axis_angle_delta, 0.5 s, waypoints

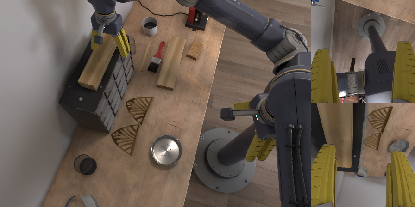R 726 -266 417, 6 16 -99, -93 37 0, 96. L 341 129 549, 0 0 -100, 0 -100 0, 110. Camera 604 279 1153, -4 -39 -92, -100 9 0

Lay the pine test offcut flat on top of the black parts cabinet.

done
